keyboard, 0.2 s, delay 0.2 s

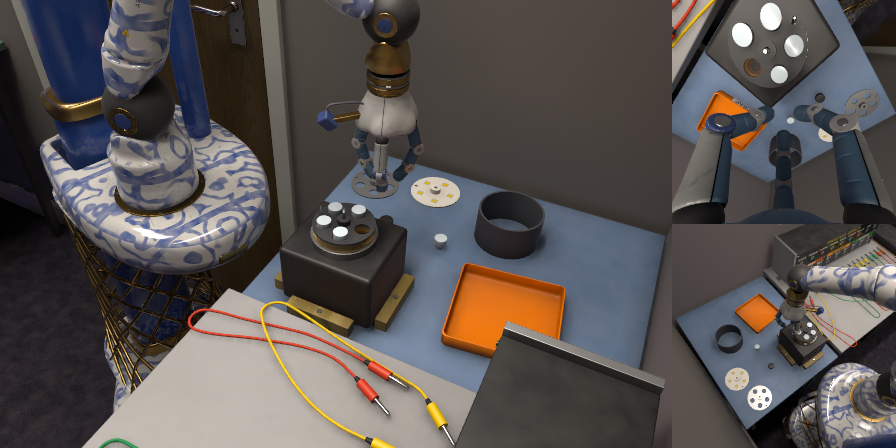R 67 549 750, 1 100 0, 21 0 98, 28, tips 0 -22 146, 19 11 146, -20 10 146. Base. Camera 1516, -1 65 76, 100 1 0

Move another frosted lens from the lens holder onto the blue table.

> a6 f8 s3 q1 x1
